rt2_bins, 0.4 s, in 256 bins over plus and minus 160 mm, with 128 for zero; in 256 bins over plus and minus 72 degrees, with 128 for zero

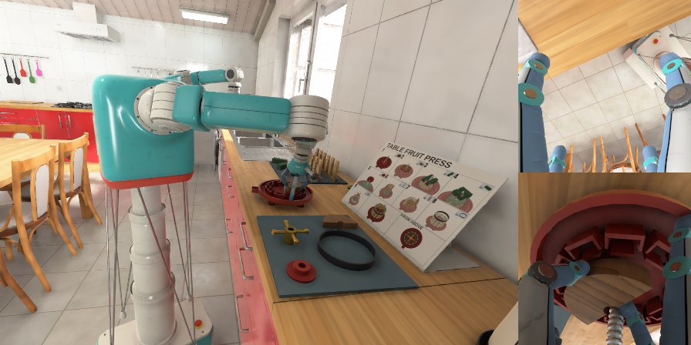R 506 -230 71, 14 27 -95, -70 70 10, 45, tips 0 -29 123, 85 0 118, 0 30 123, -85 0 118. L 456 234 264, 0 0 -100, 0 -100 0, 126, tips 0 73 123, 73 0 123, 0 -73 123, -73 0 123. Base. Camera -113 -889 416, 53 78 -32, 84 -54 8

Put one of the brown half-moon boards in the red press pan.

0 128 128 134 128 128 128 195 128 128 128 128 128 128 128 128 128 128 128 128 128 128 128 128 128 128 0 128 128 128 128 128 128 128 128 128 128 128 128 128 128 128
